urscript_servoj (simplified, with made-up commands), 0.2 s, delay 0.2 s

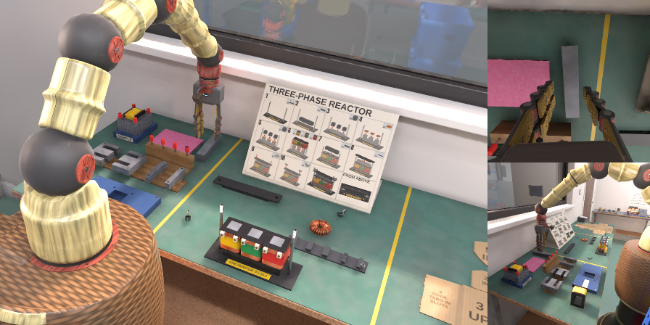R joints -8 38 33 60 1 48 0, 734 98 76, 0 1 -100, 12 -99 -1, 49. Torso joints 257. Base. Camera -445 -601 878, 75 35 -56, 46 -89 6
servoj([-0.1344, 0.6680, 0.5683, 1.0494, 0.0103, 0.8454, 0.0053])
rq_move(160)
set_torso([0.257])
set_base([0.000, 0.000, 0.0000])

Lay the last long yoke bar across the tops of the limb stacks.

servoj([-0.1312, 0.6763, 0.5692, 1.0452, 0.0103, 0.8408, 0.0022])
set_base([0.000, 0.000, -0.0001])
